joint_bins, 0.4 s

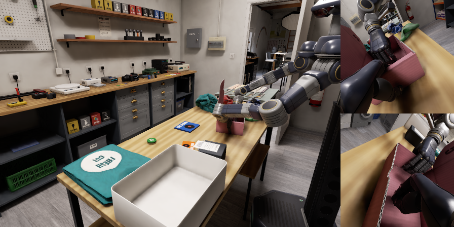R joints 49 62 -107 85 91 -44 -49, 442 -92 816, 1 0 -100, 20 98 1, 0, tips 12 44 123, 20 49 124, 4 50 124, -12 51 121, -28 53 109. L joints 33 56 -90 60 113 -65 -79, 459 45 823, -17 -20 -96, 6 98 -21, 5, tips 17 -41 123, 21 -61 124, 4 -61 124, -13 -61 121, -28 -64 109. Torso joints 615. Base. Camera 384 1220 1336, 36 -87 -33, -93 -38 -1

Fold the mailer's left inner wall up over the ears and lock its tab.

128 128 128 128 128 128 128 1 128 128 128 128 128 128 128 128 128 128 128 128 128 128 128 127 126 129 124 128 128 125 1 128 129 128 128 127 128 128 128 128 128 129 128 128 128 128 128 128 128 128
